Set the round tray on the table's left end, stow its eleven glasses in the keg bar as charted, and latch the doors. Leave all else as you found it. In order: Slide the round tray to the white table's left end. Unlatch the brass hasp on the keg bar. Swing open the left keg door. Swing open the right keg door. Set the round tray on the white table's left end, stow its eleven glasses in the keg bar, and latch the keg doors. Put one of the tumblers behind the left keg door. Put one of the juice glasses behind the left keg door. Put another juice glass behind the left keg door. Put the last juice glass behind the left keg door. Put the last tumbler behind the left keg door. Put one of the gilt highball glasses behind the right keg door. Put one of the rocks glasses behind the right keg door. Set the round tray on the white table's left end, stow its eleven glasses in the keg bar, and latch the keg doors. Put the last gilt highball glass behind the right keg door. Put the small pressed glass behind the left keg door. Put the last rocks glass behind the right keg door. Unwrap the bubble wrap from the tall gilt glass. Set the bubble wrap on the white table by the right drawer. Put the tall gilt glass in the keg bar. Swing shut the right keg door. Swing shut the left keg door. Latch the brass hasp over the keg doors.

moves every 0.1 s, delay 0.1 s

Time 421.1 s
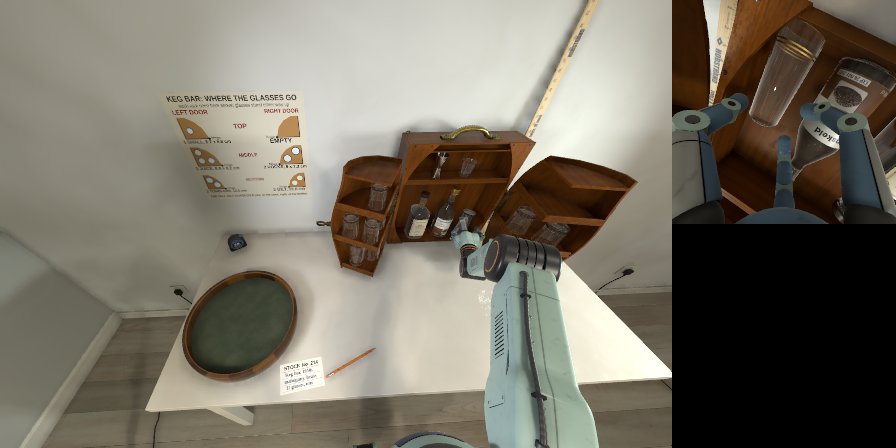C543 R636665425529510595405494530063t500448647i529517647m471517647e592588321 E497543

R496469458499499501500
R501468457499499502500
R506466457499498503500
R507466458499498504500
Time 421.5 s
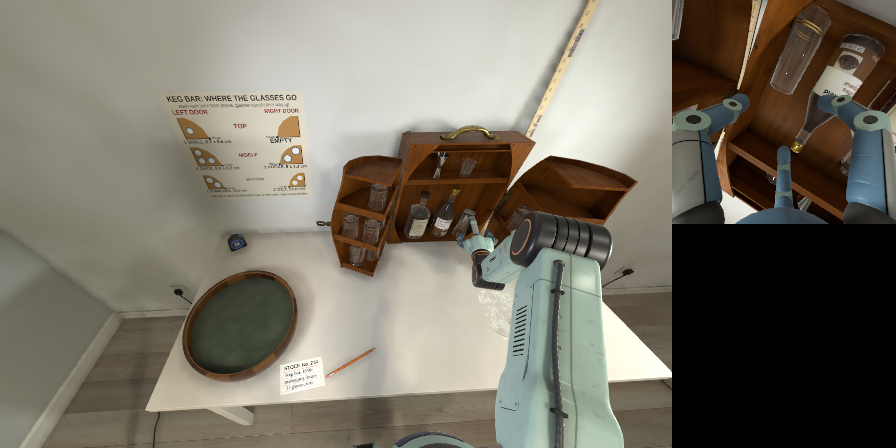C543 R636651406528512595405491529086t500448647i544526647m456525647e594567314 E497543

R506465458500497504500i501500500
R505465458500497504500
R506464458500497504500
R508464461501497504500
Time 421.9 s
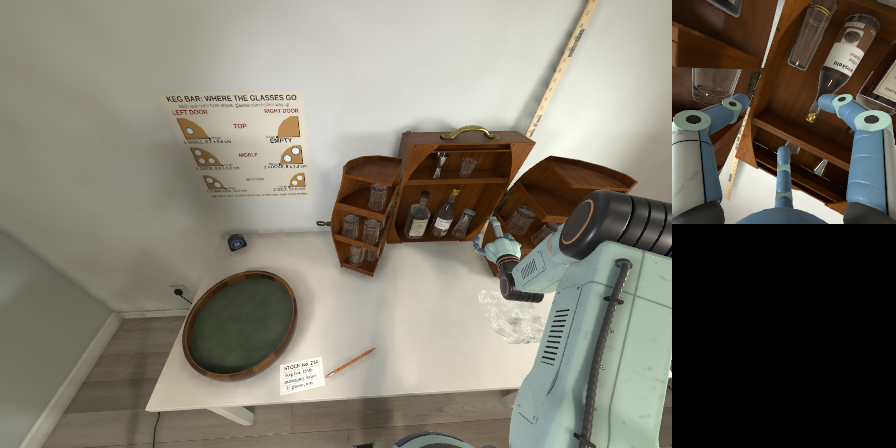C543 R638636388523514596404486525087t500448647i545526647m455525647e597549301 E497543

R514463465502497502500
R521462470503497500500
R529461476504497499500
R535463481504498497500
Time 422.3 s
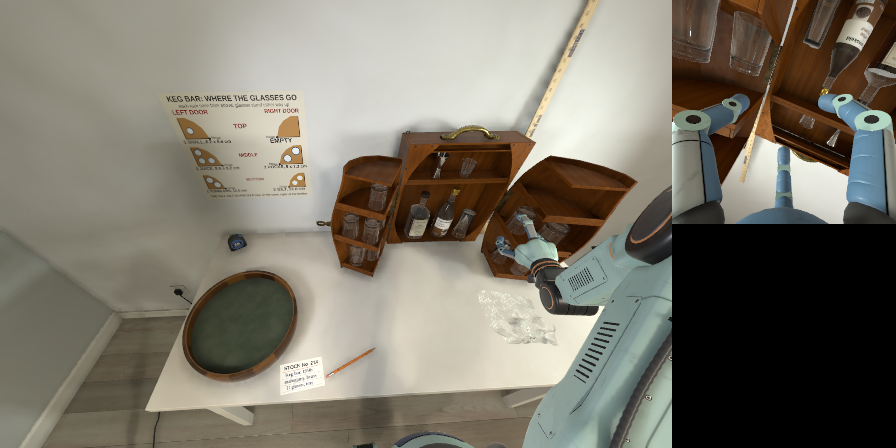C542 R646620375519510598404483521087t500448647i545526647m455525647e599538289 E497543

R538465486504499495500
R540465490503500494500
R541466493503501494500
R542466495502502494500
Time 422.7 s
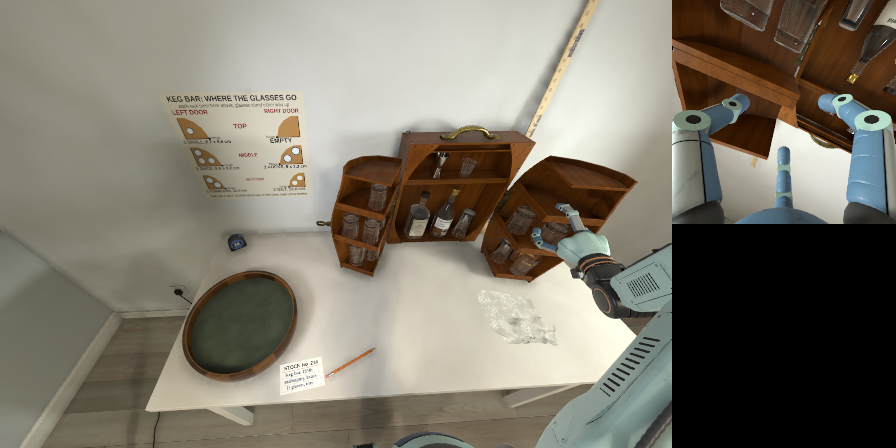C542 R663604370519504598402490520087t500448647i545526647m455525647e603535281 E497543

R541466499501504494500
R539465503501505494500
R533471511501504495500
R527478520501503497500
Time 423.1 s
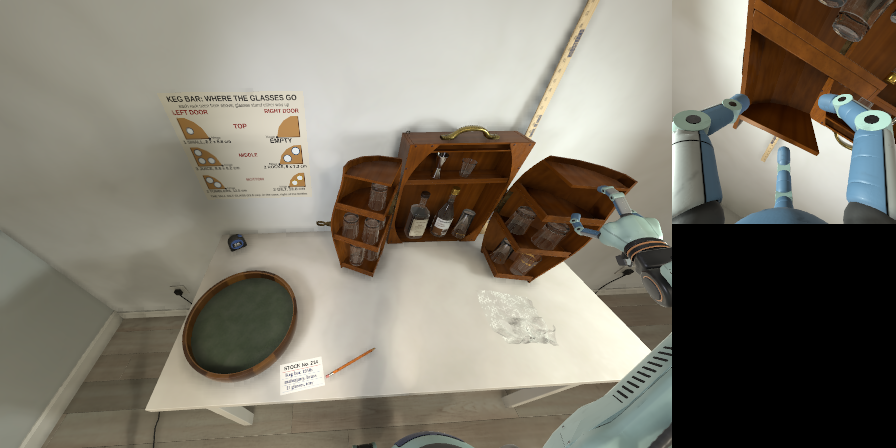C542 R680590372525501597403499525087t500448647i545526647m455525647e605536279 E497543

R520487531501503498500
R514494535
R506499524
R501501509
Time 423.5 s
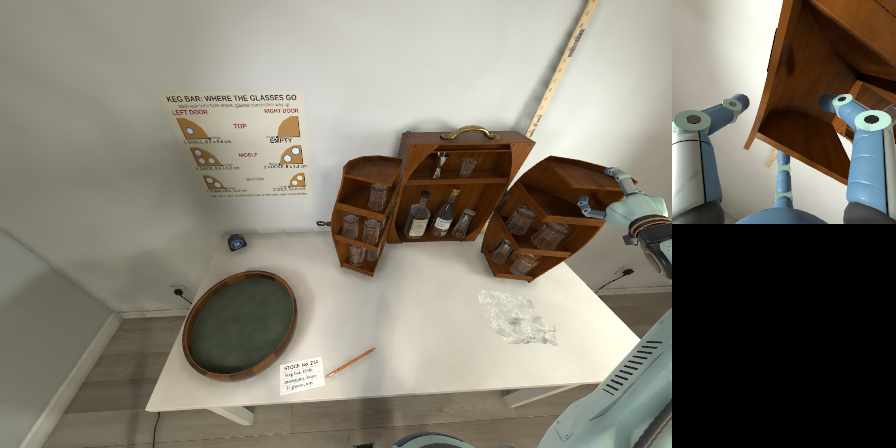C543 R687586383527500596404500527087t500448647i545526647m455525647e608541283 E497543

hold
hold
hold
R492500503
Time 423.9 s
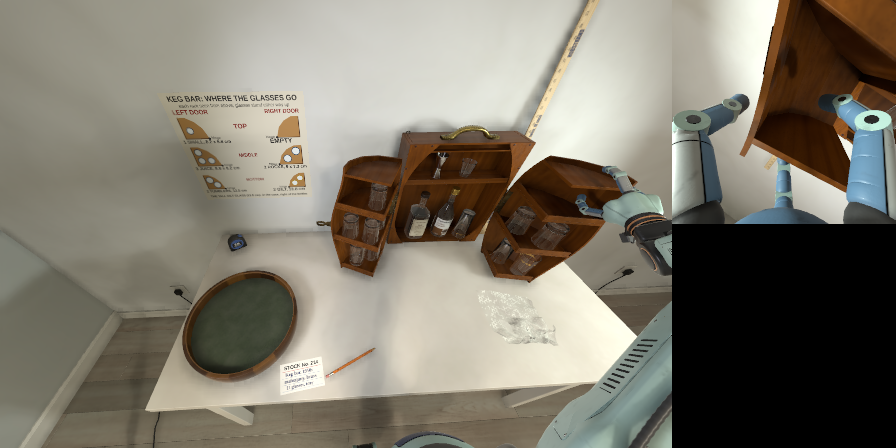C542 R687587384527500596404500527087t500448647i545526647m455525647e608541284 E497543

R484500503
R477499499500501500500
R473500494500502500500
R466500490500503500500
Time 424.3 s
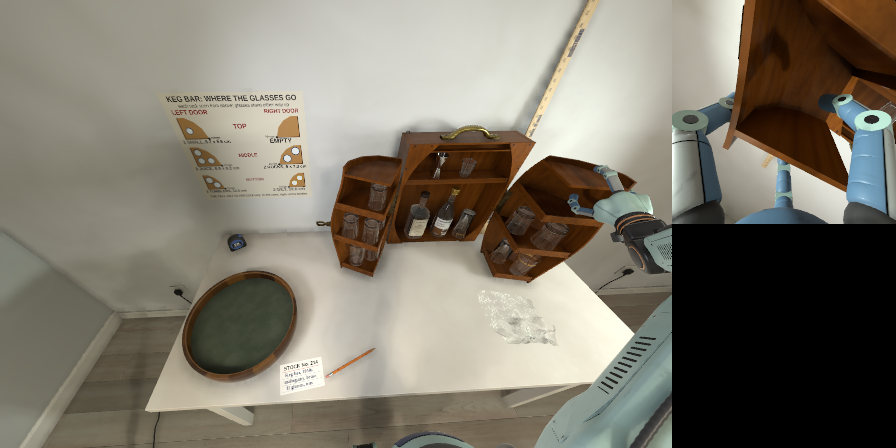C543 R678587383529500596404500529090t500444647i545526647m455525647e602536283 E497543

R461500488500503500500t500506500
R457500490500503500500
R456500492t500508499
R457500495500501500500t500508499
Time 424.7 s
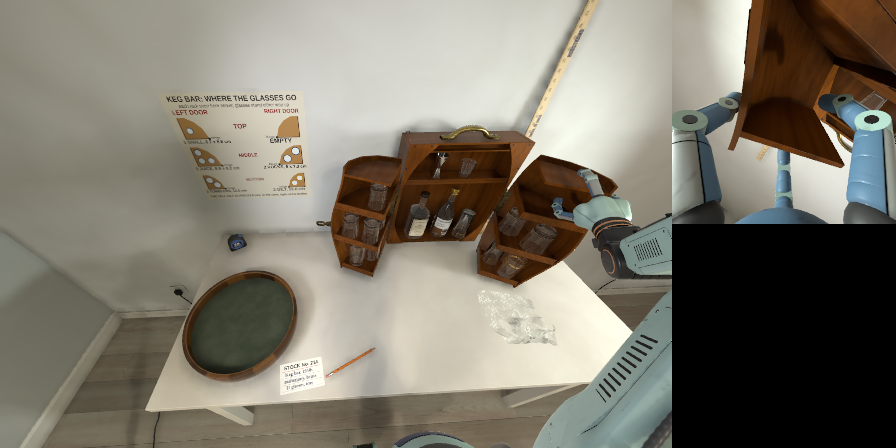C542 R662586378533500594406500533089t500445647i545526647m455525647e591527280 E497543

R458500498t500508500
R460500501500500500500t500508500
R462500503500500500500
R464501506
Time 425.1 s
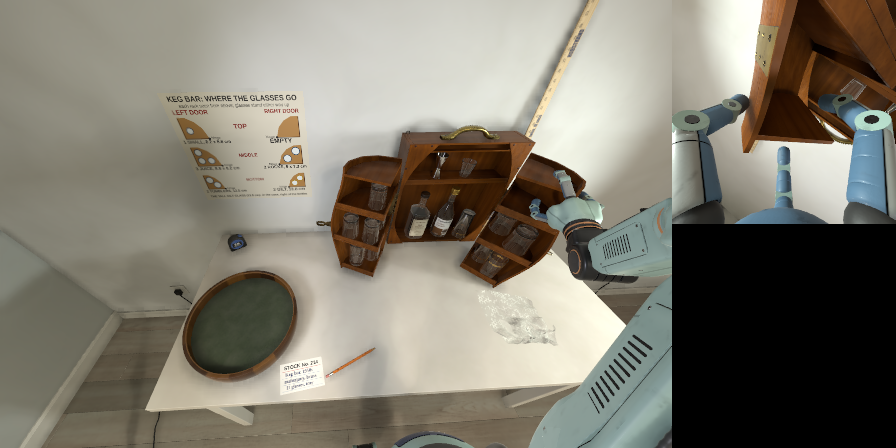C542 R645586377535500594406500535087t500449646i545526647m455525647e581522279 E497543

R467501507500500500500
R468500508
R470500510499500500500
R472501511t500504500
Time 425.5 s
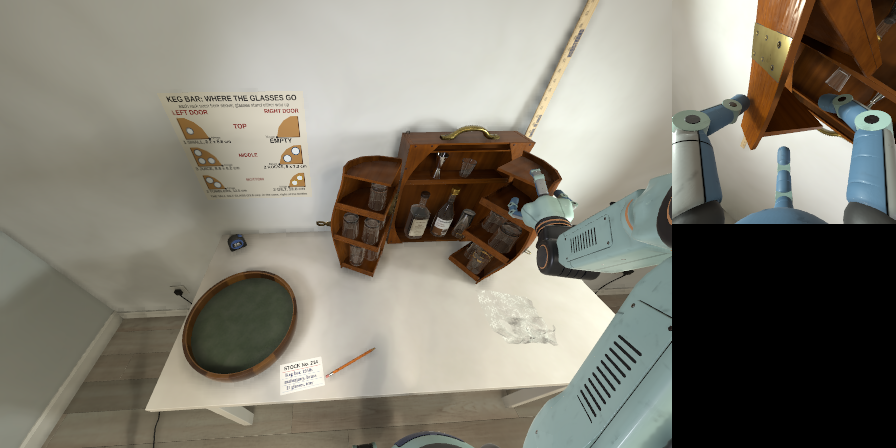C542 R632587380536500593407500536087t500449647i545526647m455525647e574520279 E497543

R475501511500500500500
R477501511
R478500512500500500500
R480500512
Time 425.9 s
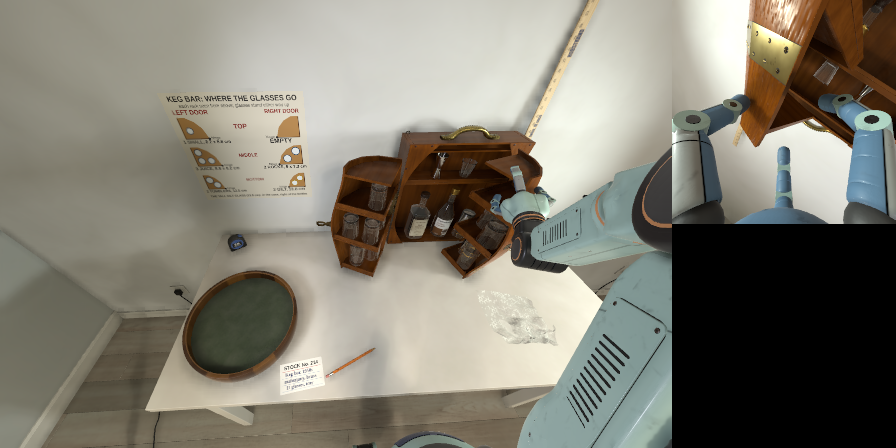C542 R622587385537500593407500537086t500449647i545526647m455525647e570519280 E497543

R483500511500500500500t500503500
R485500511
R486500511500500500500
R488500510t500502500
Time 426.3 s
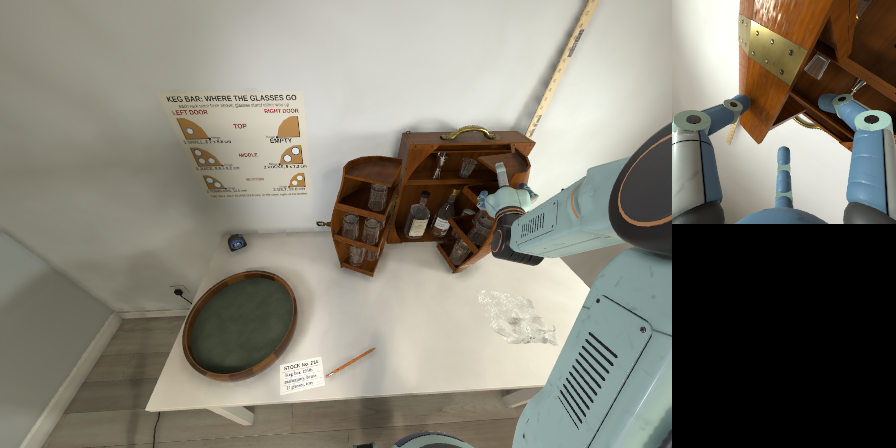C542 R616587389537500593407500537086t500450647i545526647m455525647e567520282 E497543

R489501509500500500500
R491501508t500501500
R492500507
R493500507
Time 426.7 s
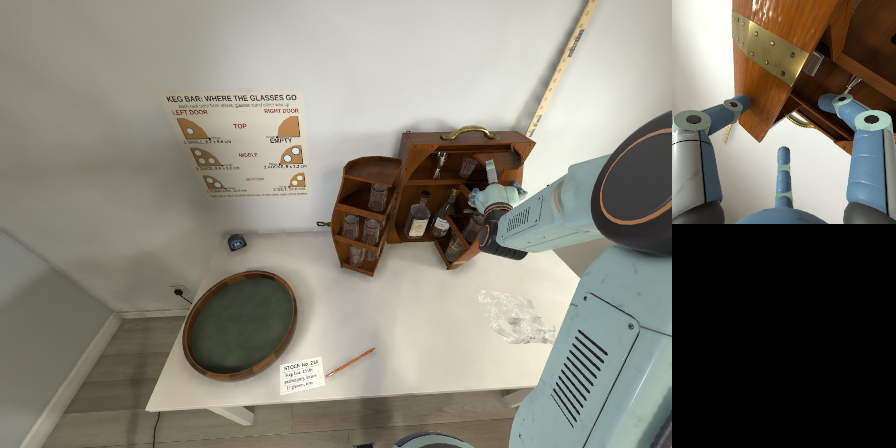C542 R612587392537500593407500537086t500449647i545526647m455525647e566520283 E497543

R493500507t500500499
R493500507500500500500
R494500506
hold
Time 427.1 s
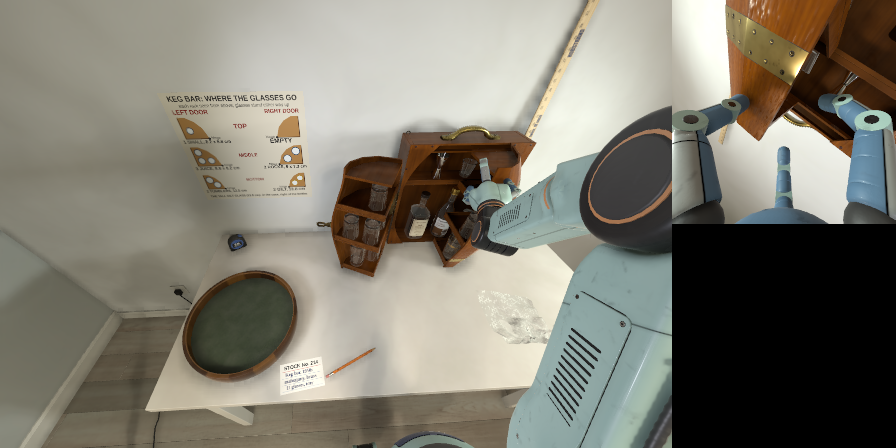C542 R609587395538500593407500538088t500447646i545526647m455525647e565521284 E497543

Rt500502501
hold
hold
hold
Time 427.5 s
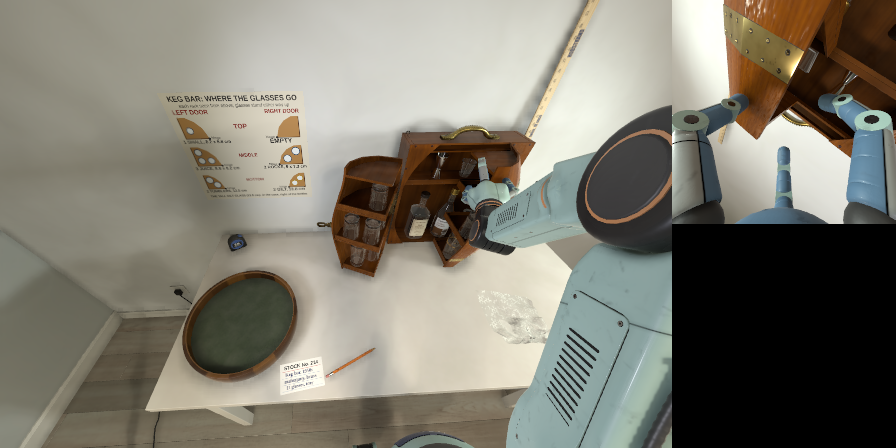C542 R609587395538500593407500538088t500447647i545526647m455525647e565521284 E497543

R486500490
R470500479
R458499476499501500500
R452498480499502500500t500499500
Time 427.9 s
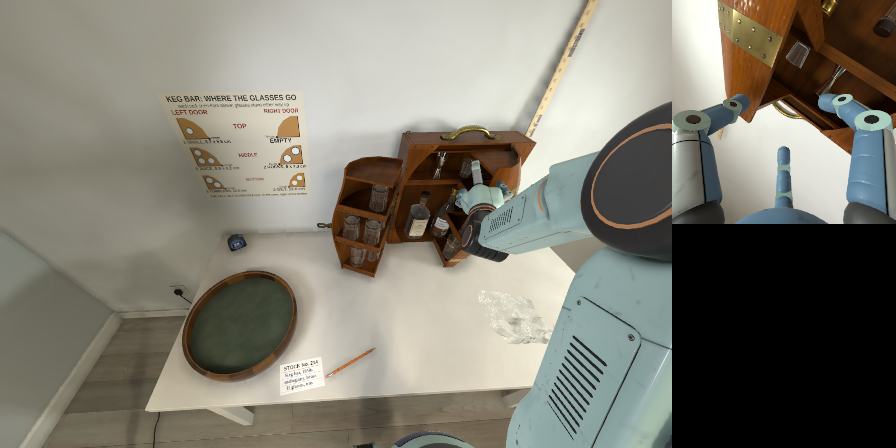C542 R598587388538500592408500538087t500449647i545526647m455525647e560517279 E497543

R450497484499502500500
R448497484499503500500
R447497482500503500500
R448496481500503500500
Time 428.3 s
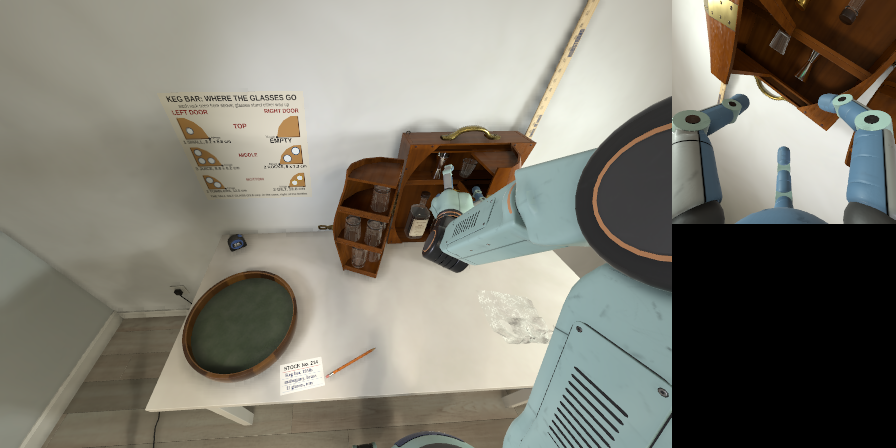C543 R576585380542501591409501542087t500448647i545526647m455525647e551514273 E497543

R448497482499502501500
R449498483499502502500
R448500485498502502500
R447501488497501502500
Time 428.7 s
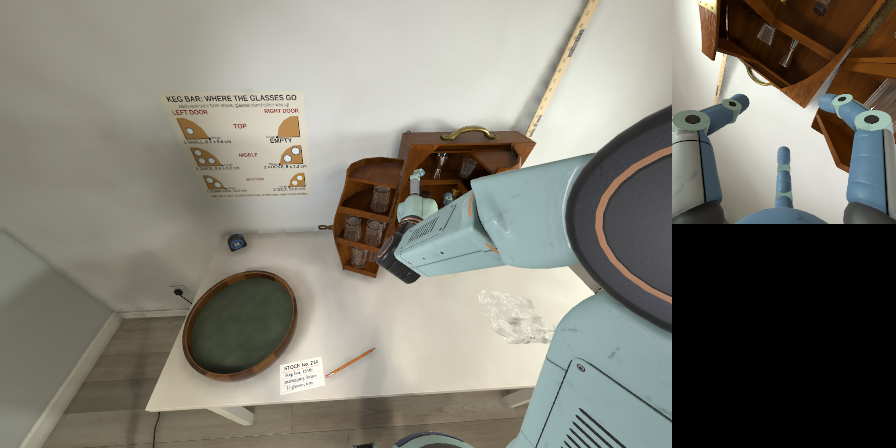C542 R553584373545504589411500545087t500448647i545526647m455525647e544513268 E497543

R447502495497501502500
R447503502497500502500
R447505508498500502500
R448506513498500502500
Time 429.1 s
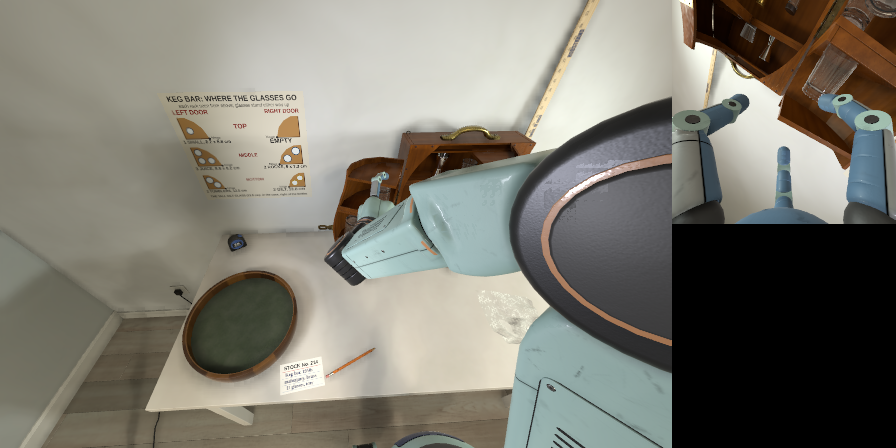C542 R530586373546509588411499546087t500448647i545526647m455525647e535515271 E497543

R449507517498500501500
R450508520498500501500
R452511522498501501500
R456512524498501500500
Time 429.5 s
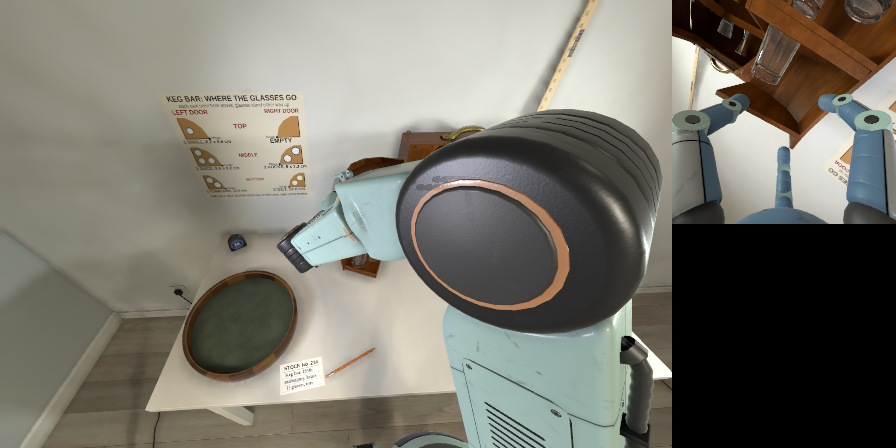C542 R508590381548513587412499548087t500448647i545526647m455525647e522523280 E497543

R467512526
R481511528499500500500
R499510533
R512507534
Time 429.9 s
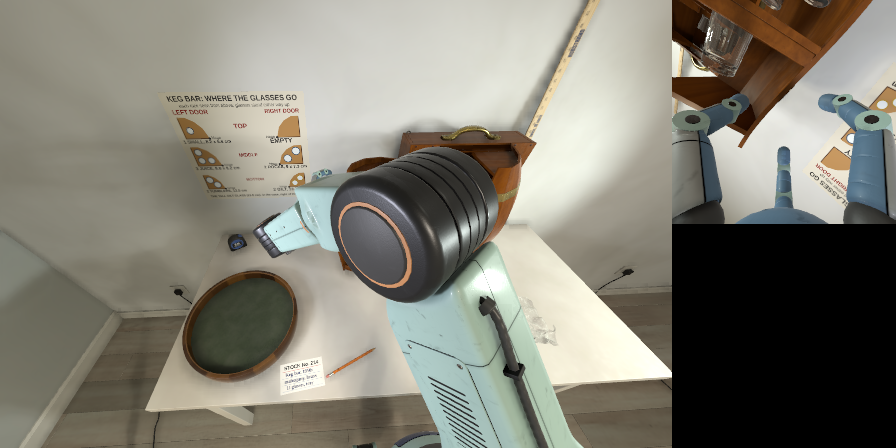C542 R500594393549514586413500549087t500448647i545526647m455525647e515532289 E497543

R511504522
hold
hold
hold
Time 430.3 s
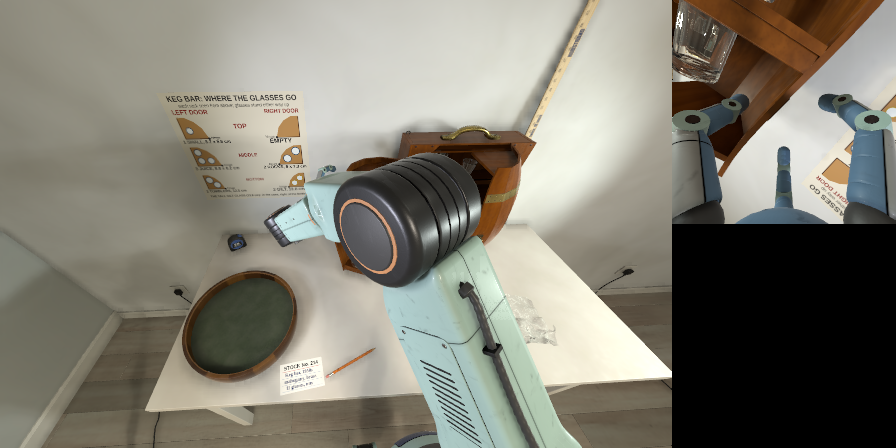C542 R502596399548514586413500549087t500448647i545526647m455525647e515534292 E497543

R509501498
R517501495500501500500
R518500488500502500500
R517500480500503500500
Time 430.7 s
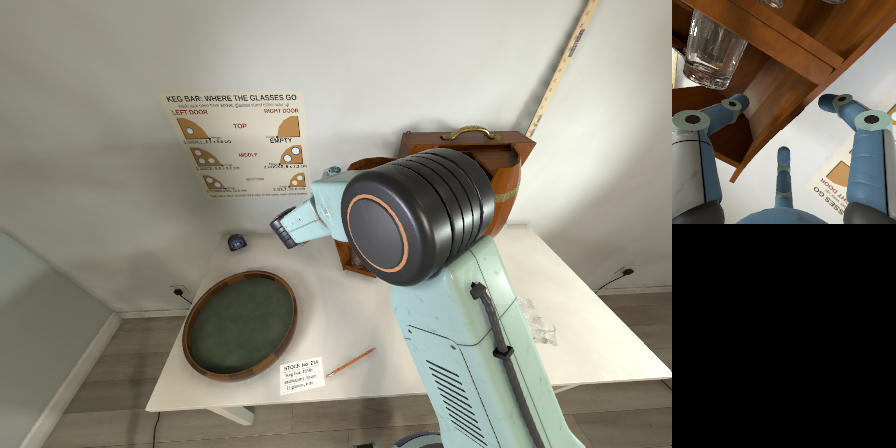C543 R508596396549514586413500550087t500448647i545526647m455525647e518531290 E497543

R518501474500505500500
R521501470500506500500
R526501467499507500500i500491500
R532501464499507499500i500484501
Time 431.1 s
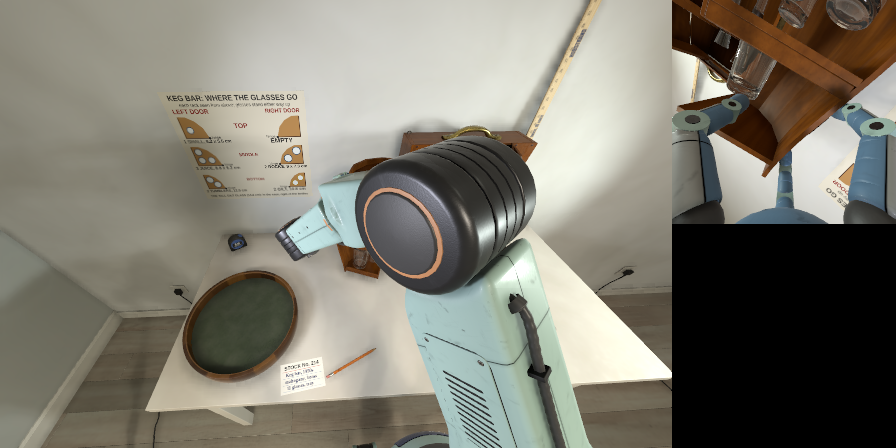C543 R516596384555514583417499555097t500448647i543544645m454532647e522526285 E497543

R538500464499507499500i500479501m502494500
R539500469499507499500i500480501m502494499
R539501476499506499500i499484501m500498500
R540501480i499486500m499500500
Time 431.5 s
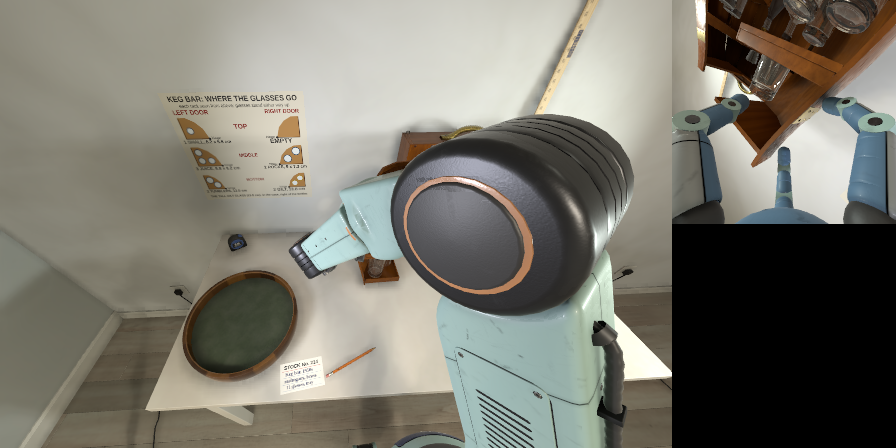C542 R530596371561514578421499561087t500448647i544527646m456525646e528521279 E497543

R544501481i501488500
R545500484500502499500m500501500
R546500487
R545500490i502495501
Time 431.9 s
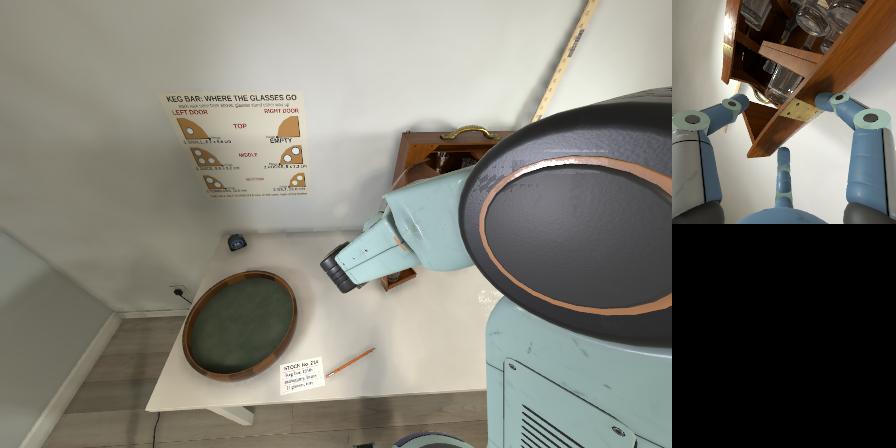C542 R548596364562514578422499562086t500448647i544521646m455526647e536516273 E497543

R544501493
R544501496i502497501
R542501500500501499500i503498500
R540500503
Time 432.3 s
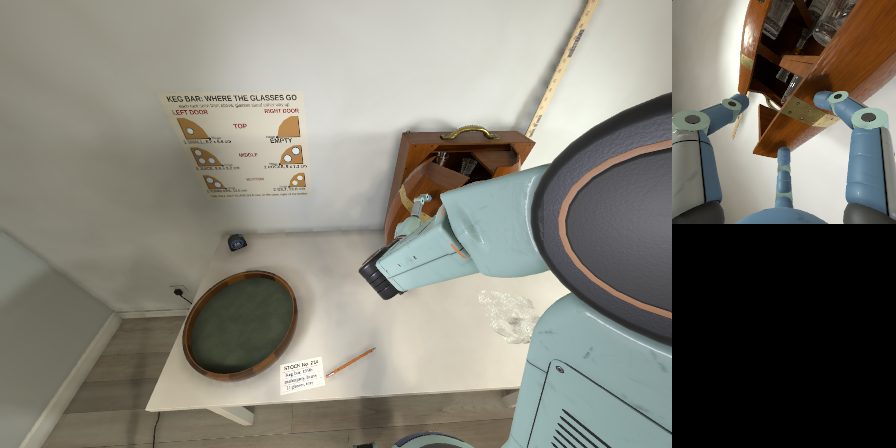C542 R566596362562514577422499563086t500448647i545519647m455526647e543514270 E497543

R537500506i503499500
R534500507i501502500
R532500508i501504501
R531500510
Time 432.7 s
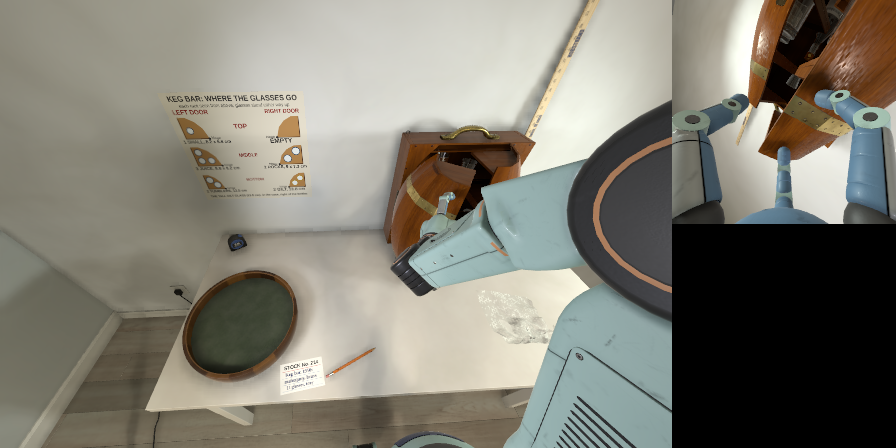C542 R581596364562514577422500563087t500448647i546521646m455526647e548513271 E497543

R528500512500499500500i502502500
R526500512500497500500i501503500
R524500512501496499500i501504500
R522501513501496499500i501504500
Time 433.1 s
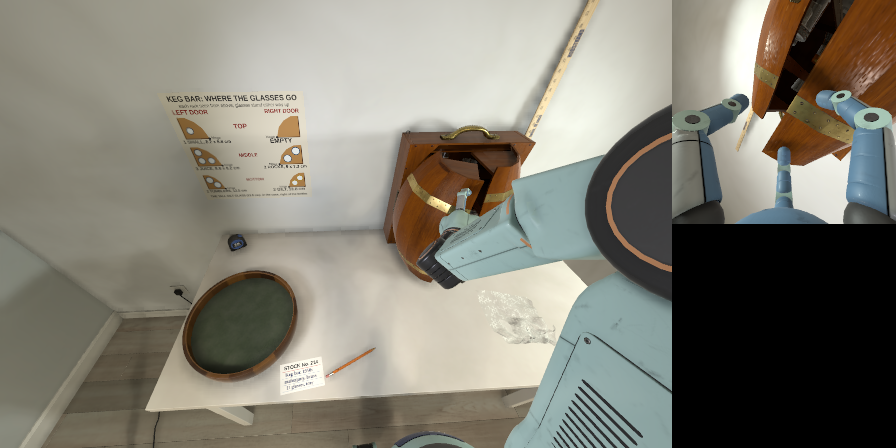C542 R592596369559514579420500560088t500448647i547522646m455526647e552514272 E497543

R520501513500495500500i500505501
R518500512500495500500
R517500512501495500500i501506501
R515500512501496500500i500507500
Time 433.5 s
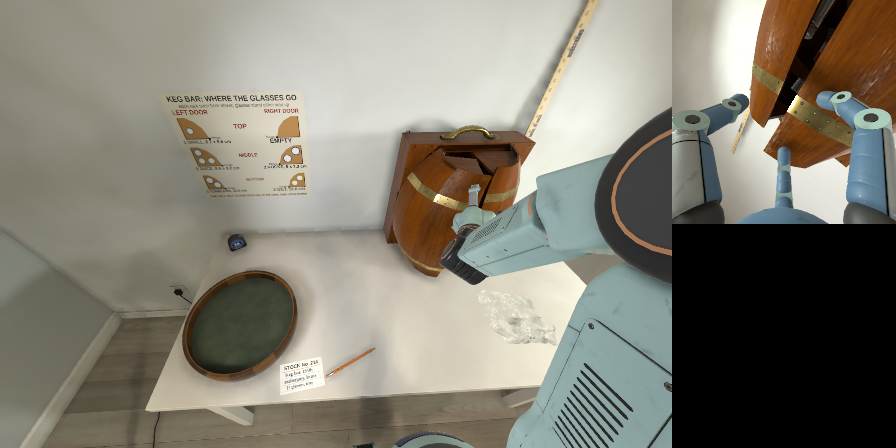C542 R600596374553514584416500554088t500448647i546523647m455526647e557515275 E497543

R513500511500496500500i500507500
R512500511500496500500i500507500
R511500510501497500500
R510500509501497500500
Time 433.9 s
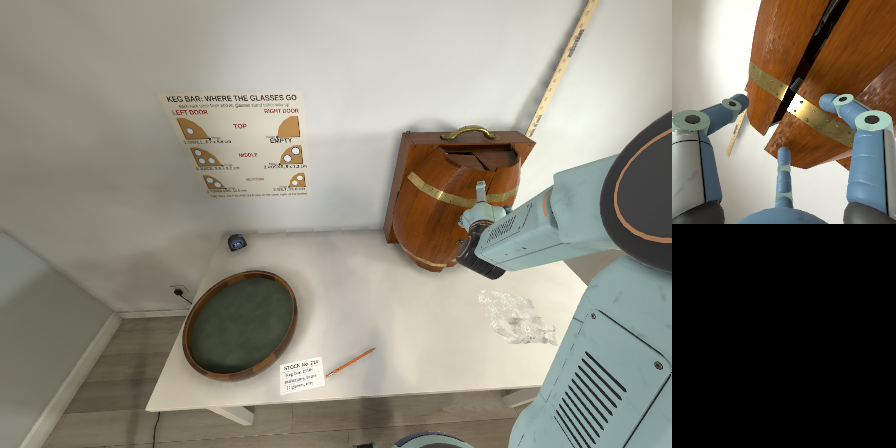C542 R605596378548514586413500549088t500448647i545527647m455526647e560516277 E497543

R509500508500497500500
R507500507500497500500i501503500
R506500507i501502500
R506501507500498500500
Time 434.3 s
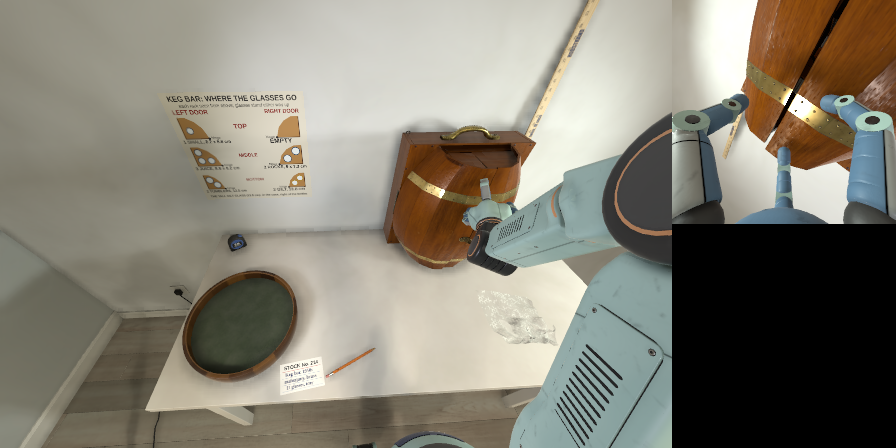C542 R608596381545514588411500545089t500448647i545528647m455526647e562517278 E497543

R507501507500498500500i500501500
R507500507500498500500
Ri501498500
hold
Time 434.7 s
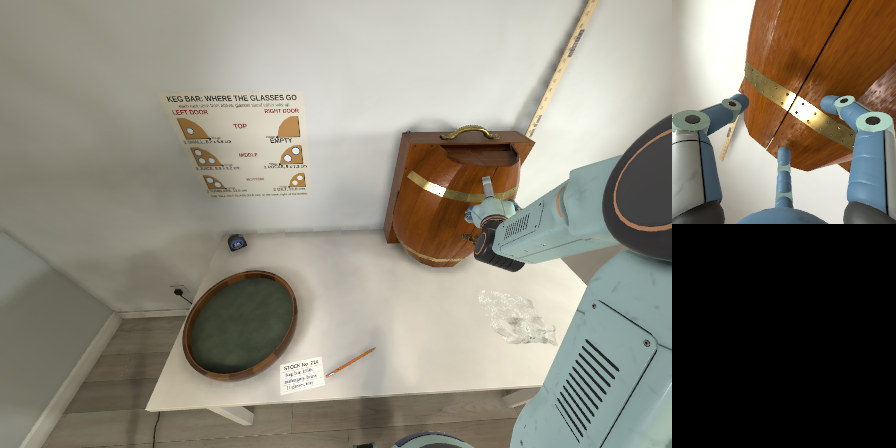C542 R611596383542514590410500543089t500448647i545529647m455526647e564518279 E497543

Ri501497500
hold
hold
hold
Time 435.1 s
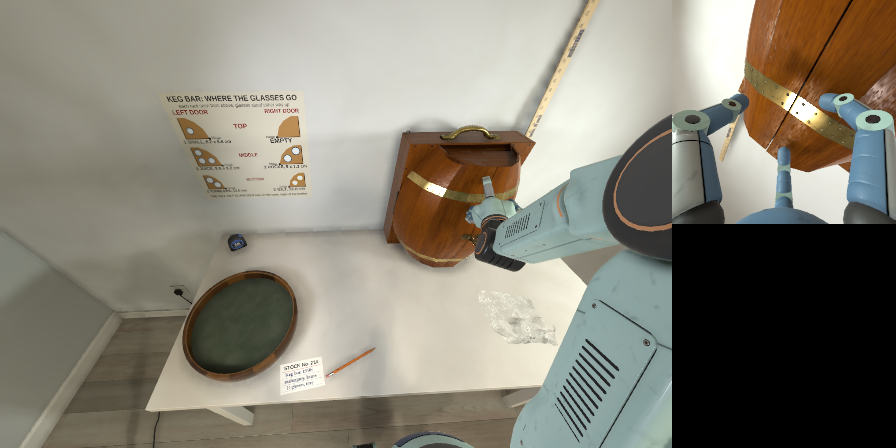C542 R611596383542514590410500543088t500448647i546526646m455526647e564518279 E497543

R498509490502498500500
R493520480503496499500
R485530480503493498500i499500500
R478535486504489498500
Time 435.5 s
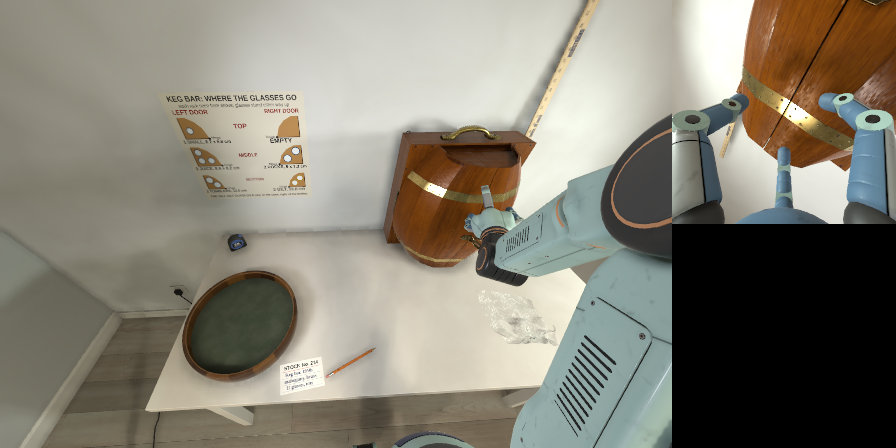C542 R607603377537511592407500537088t500448647i546526646m455526647e566520283 E497543

R473540489506487498500
R473542491506487498500
R476542492505488499500
R482542493505490499500
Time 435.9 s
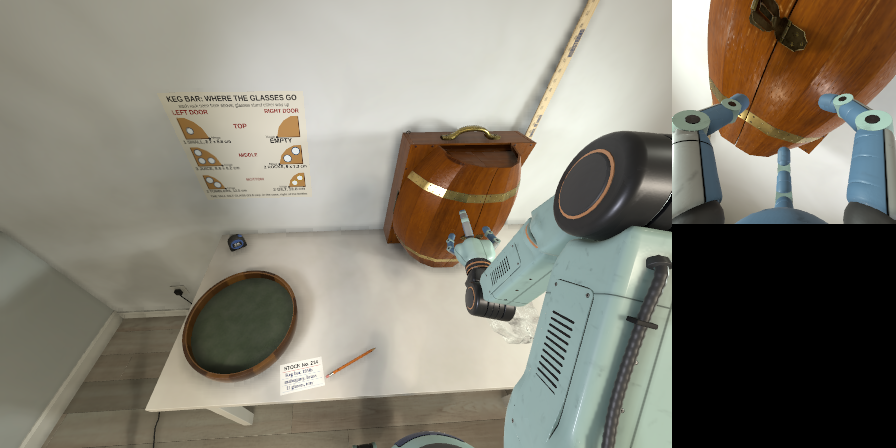C543 R595621373519503598402500519088t500448647i545526646m455526647e574533299 E497543

R490543495503494499500
R496541498501497500500
R499525499
hold
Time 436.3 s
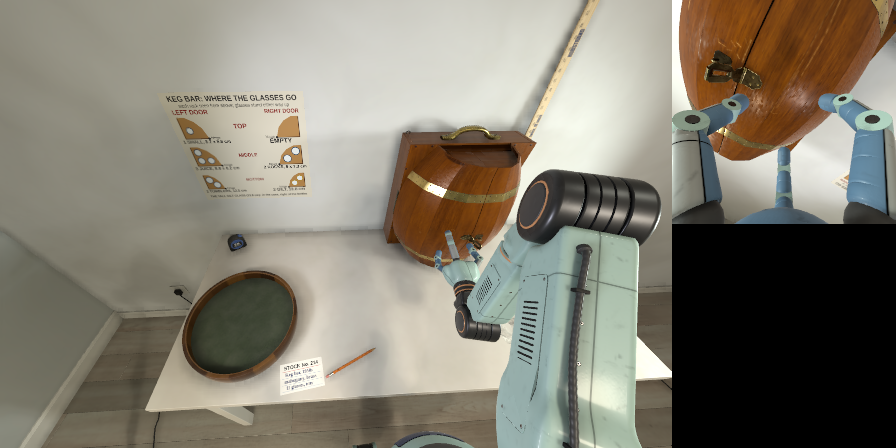C543 R592636371514500599401500514088t500448647i545526646m455526647e580549310 E497543

hold
R500500500
R502500500500499500500
R510500500500496500500
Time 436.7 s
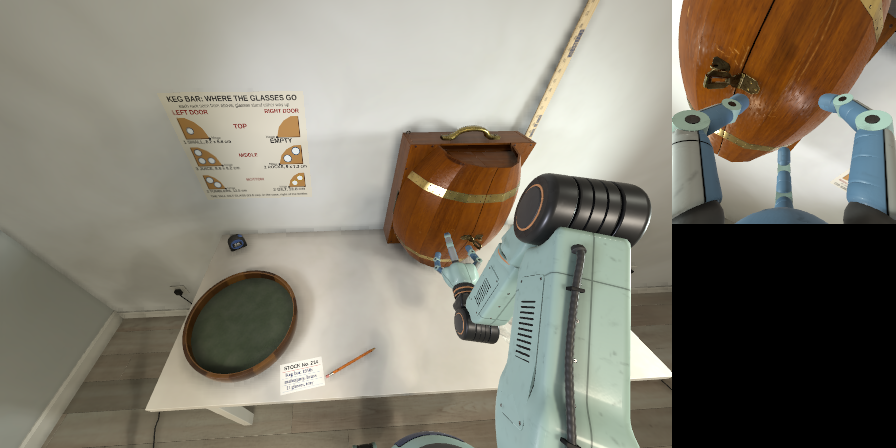C543 R593636372513500599401500513088t500448647i545526646m455526647e581549310 E497543

R518501499500492500500
R522501498500490500500
R523500497500489500500
R521500499500489500500
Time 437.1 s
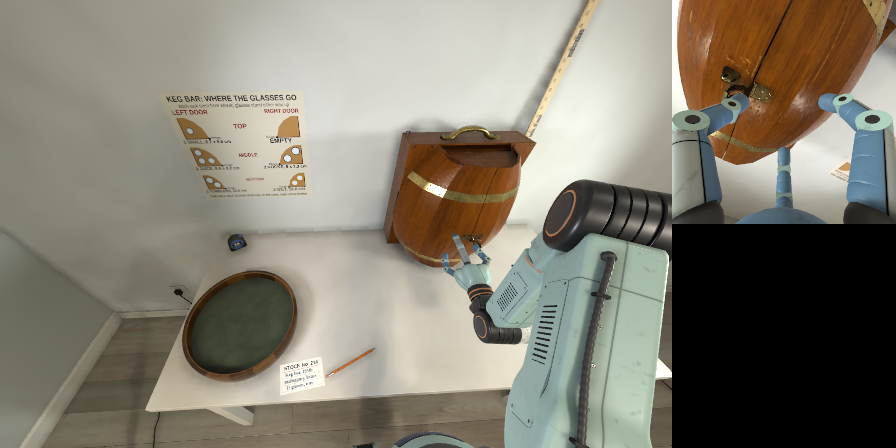C542 R600636371500500600400500500086t500450647i545526646m455526647e592550305 E497543

R521500501500489500500
R520500504500490500500t500495500
R519500506500491500500t500493500
R515500508500493500500t500492500
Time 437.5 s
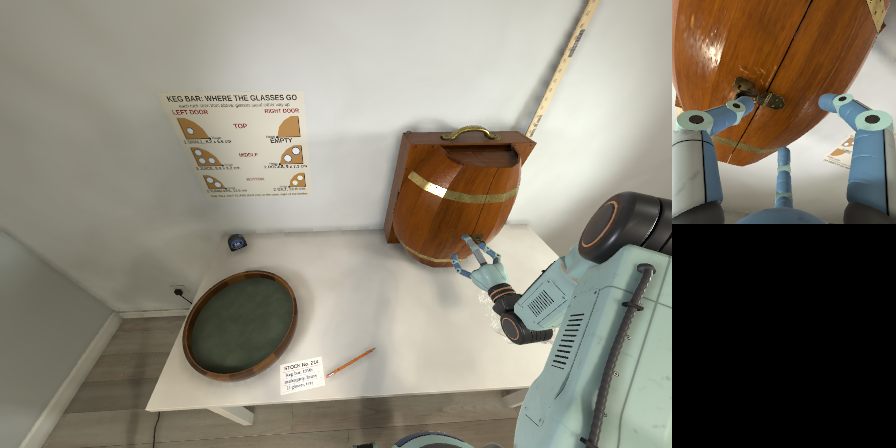C542 R608636372484500599401500484084t500454646i545526646m455526647e602552301 E497543

R512499510500494500500t500490500
R510499510500495500500t500489500
R508500510500496500500t500488500
R506500511500497500500t500486500
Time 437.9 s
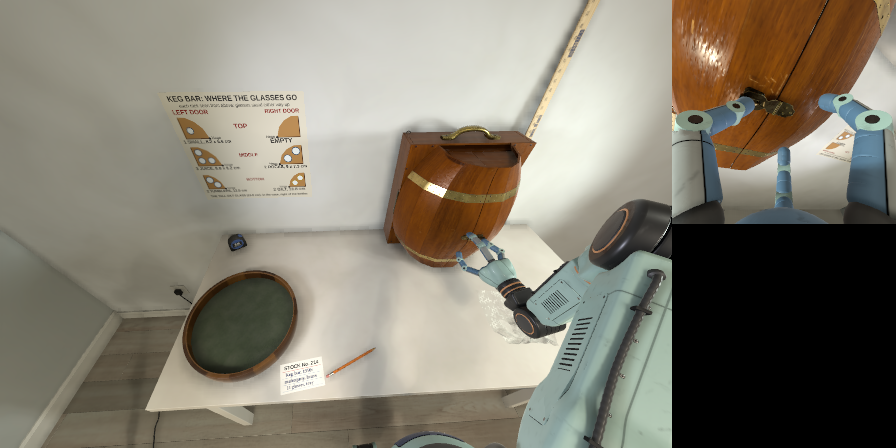C542 R611636375477500597403500477084t500454646i545526646m455526647e605554300 E497543

R504500511500498500500t500486500
R503500508500499500500t500486501
Rt500484501
Rt500482501
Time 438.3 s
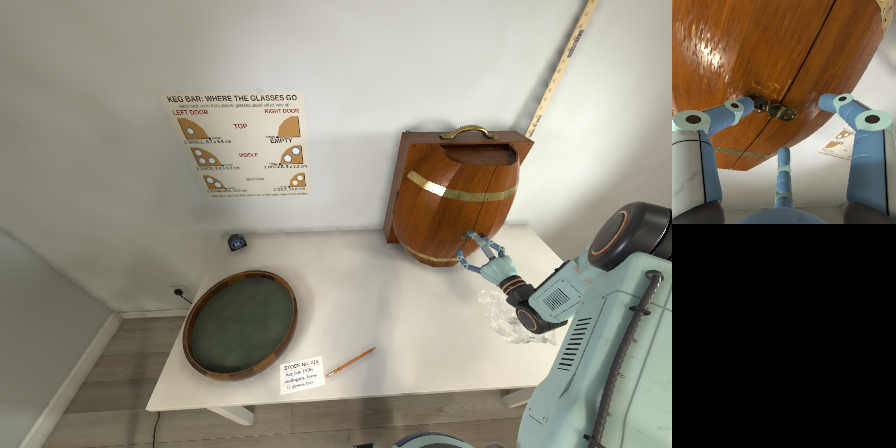C542 R612636377475500597403500475084t500453646i545526646m455526647e605555300 E497543

Rt500481501
R501500505t500480501
R501499495t500480500
R501498483t500479500
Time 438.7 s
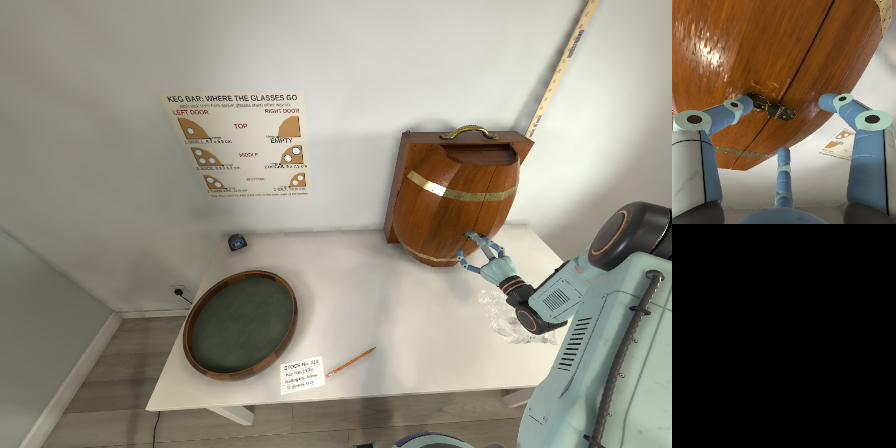C542 R612636375476500597403500476091t500443647i545526646m455526647e605554299 E497543

R497497471t500494499
R493495463500499500500t500510500
R492493459t500513500
R491492459t500510500
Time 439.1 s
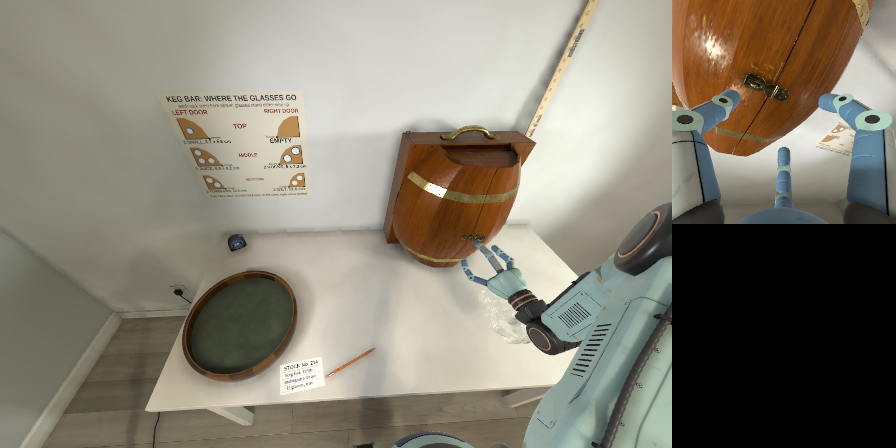C542 R610634360475500597403500475091t500443646i545526646m455526647e608550293 E497543

R490493459
R491493461
R494495476
hold
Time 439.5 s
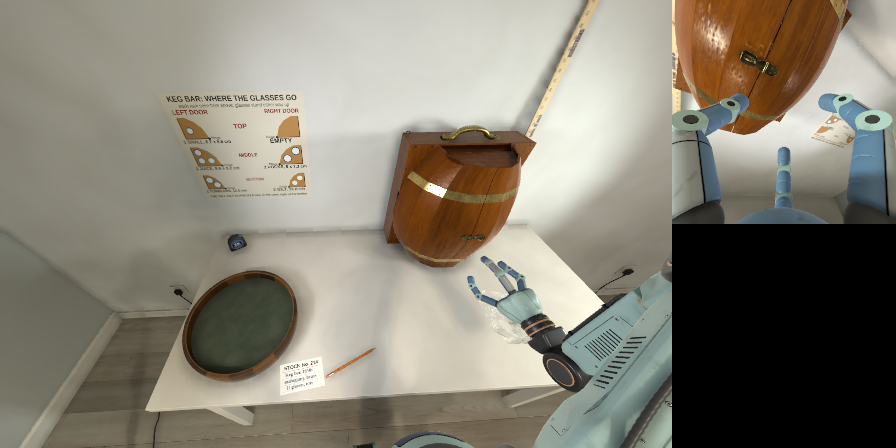C542 R606631345475500597403500475088t500448646i545526646m455526647e611546286 E497543

R500500500
hold
hold
hold
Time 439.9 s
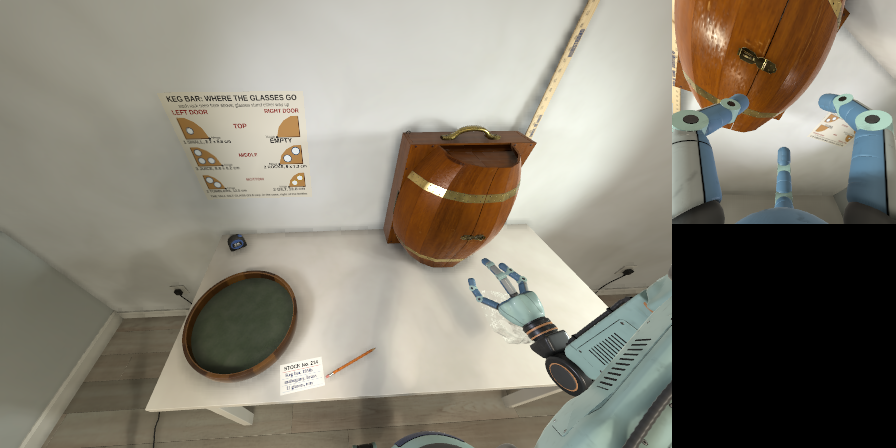C542 R606631345474500597403500474088t500448646i545526646m455526647e611546285 E497543

hold
hold
hold
hold
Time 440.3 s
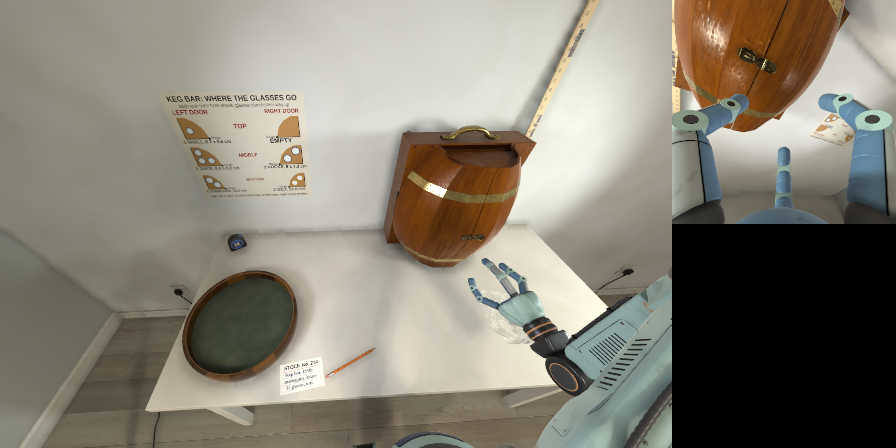C543 R606631345474500597403500474088t500448646i545526646m455526647e611546285 E497543

hold
hold
hold
hold
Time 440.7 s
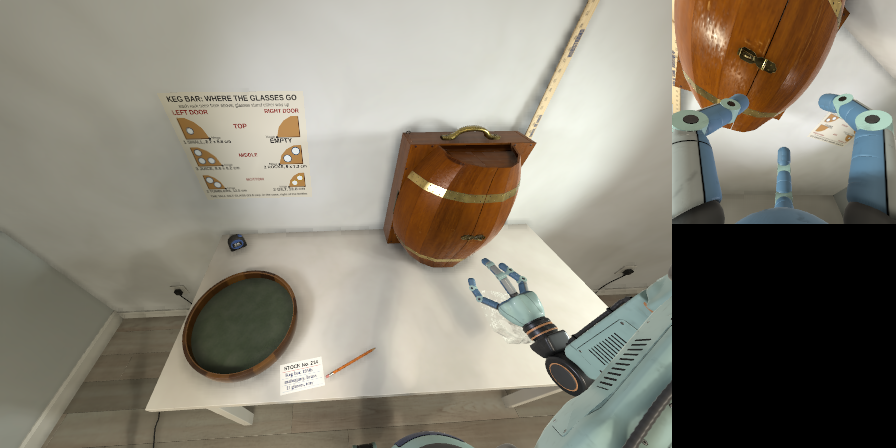C542 R606631345474500597403500474088t500448646i545526646m455526647e611546285 E497543

done
